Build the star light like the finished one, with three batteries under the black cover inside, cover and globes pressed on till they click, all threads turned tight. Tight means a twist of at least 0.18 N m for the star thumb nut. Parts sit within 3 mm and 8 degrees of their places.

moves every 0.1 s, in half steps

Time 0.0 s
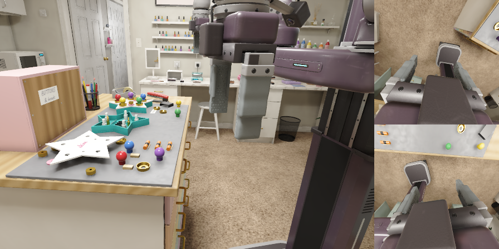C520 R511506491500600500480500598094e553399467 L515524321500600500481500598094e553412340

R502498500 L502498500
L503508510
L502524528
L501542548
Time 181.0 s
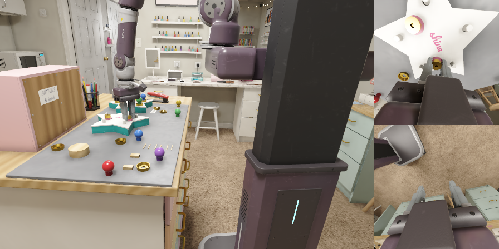C520 R625544513500600500512500599063e623420491 L439573465500600500574500568023e459450456

L500500498500602500500
L502500498502602500500
L502500498502602500500
L502500498500604500500
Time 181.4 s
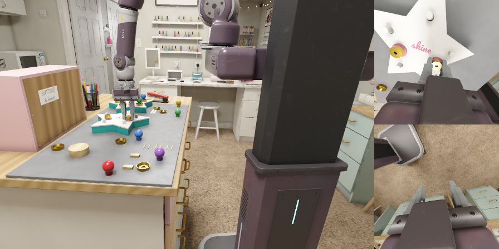C520 R625544513500600500512500599063e623420491 L439573465500600500600500498023e459450456

L502500498500602500500
L502500498500600500500
L502500498500602500500
L502500498500602500500
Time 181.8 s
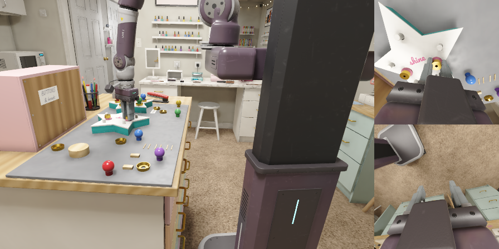C520 R625544513500600500512500599063e623420491 L439573465500600500572500431023e459450456

L502500498500602500500
L502500498500582500500
L502500498500542500500
hold
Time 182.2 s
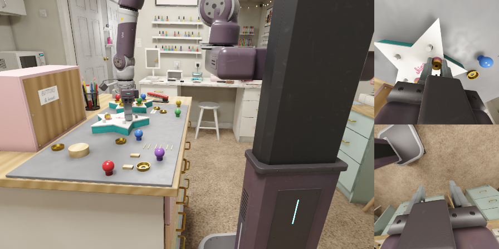C520 R625544513500600500512500599063e623420491 L439573465500600500535500406024e459450456

hold
L502500498500502500510
hold
hold
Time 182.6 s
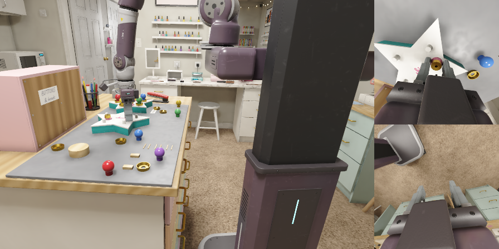C520 R625544513500600500512500599063e623420491 L439574465500600500534499406034e459450456

hold
L502492498
L503470492
L503450480502500502505
L506462446500496500500
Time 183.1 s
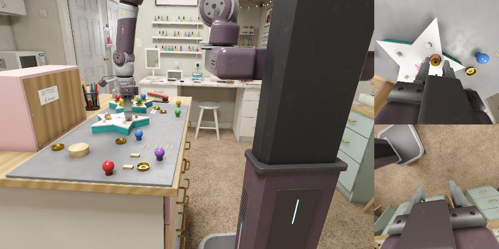C520 R625544513500600500512500599063e623420491 L439570464500600500534500406035e460445454

L509486410500492500504
L510504394500490500500
L510512390500490500505
L510522394498490500500
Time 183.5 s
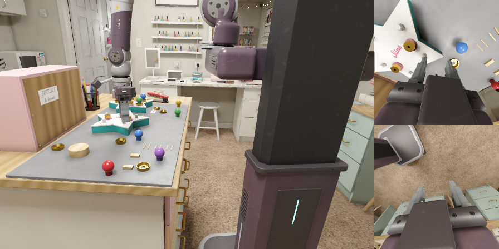C520 R625543513500600500512500599063e623420491 L440568443500600501540501408048e458443440

L509532400498490500500
L507542428498492500500
L505548458
L503532482500498500500
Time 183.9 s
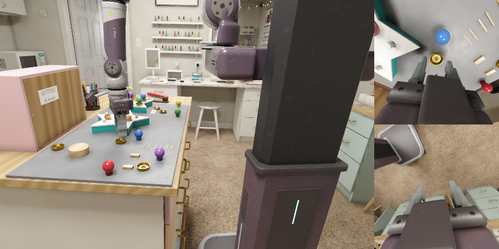C520 R625543513500600500512500599063e623420491 L442576428500600500545500411048e455450428

L502510496500498500503
hold
hold
hold
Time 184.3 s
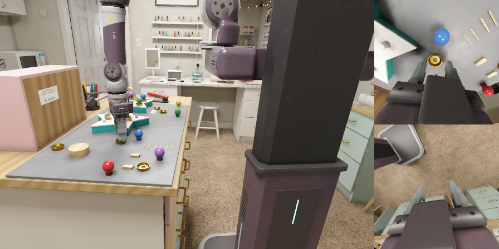C520 R625544513500600500512500599063e623420491 L442578427500600500546500411048e454452428

hold
hold
hold
L498514502
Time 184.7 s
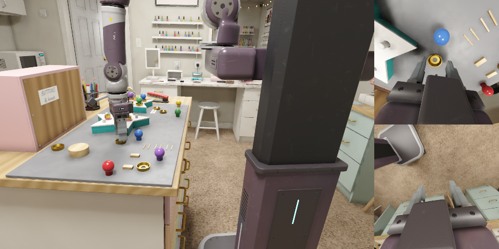C520 R625543513500600500512500599063e623420491 L442578427500600500546500411051e454452428

L496528504
L498524504
L500512502
L502504500
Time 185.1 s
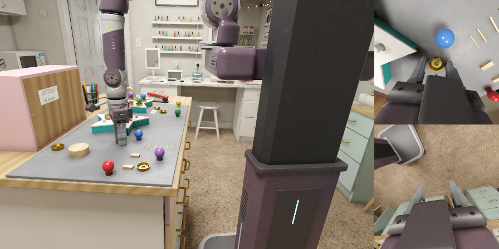C520 R625543513500600500512500599063e623420491 L441583428501600500546500411051e453457428

hold
hold
L502498498500500502481
hold
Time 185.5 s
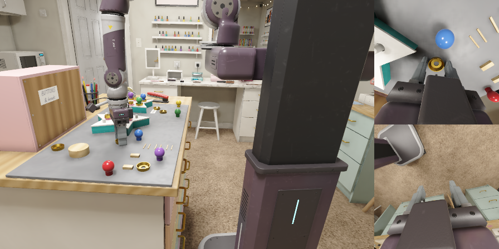C520 R625544513500600500512500599063e623420491 L441583428500600500546500411038e453457428

hold
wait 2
L500498500500500500493
L500498500500500500504
hold
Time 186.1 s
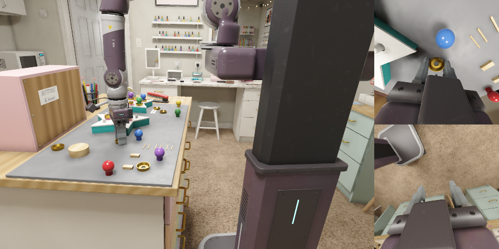C520 R625544513500600500512500599063e623420491 L441583428500600500546500411038e453457428

hold
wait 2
L502472504500498500500
L499446514500494500500
L497434540500486500500
